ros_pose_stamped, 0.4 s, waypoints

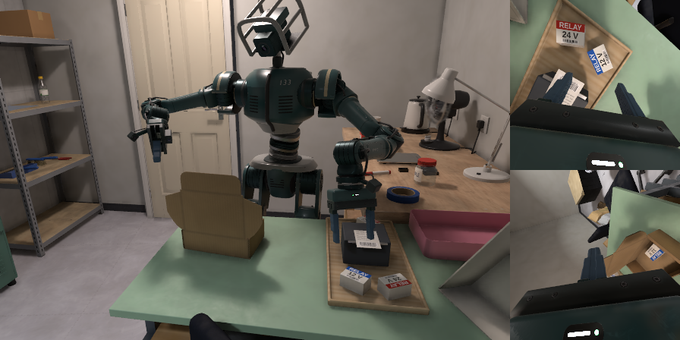R 580 -200 1122, 75 48 -46, -39 -25 -89, 0. L 583 378 963, 23 13 -96, 52 -86 1, 79. Base. Camera 1376 444 1393, -88 -36 -31, -37 93 -3
right_pose: {position: {x: 0.5795, y: -0.1996, z: 1.1224}, orientation: {x: -0.749, y: 0.411, z: -0.249, w: 0.456}}
right_gripper: {position: 0.0000}
left_pose: {position: {x: 0.5832, y: 0.3781, z: 0.9626}, orientation: {x: -0.954, y: -0.266, z: -0.130, w: 0.032}}
left_gripper: {position: 0.0793}
base: {forward: 0.0000, left: 0.0000, turn_left: 0.000}

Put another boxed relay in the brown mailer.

right_pose: {position: {x: 0.5791, y: -0.1994, z: 1.1214}, orientation: {x: -0.749, y: 0.411, z: -0.249, w: 0.457}}
left_pose: {position: {x: 0.6138, y: 0.4733, z: 0.9312}, orientation: {x: -0.937, y: -0.319, z: -0.133, w: 0.040}}
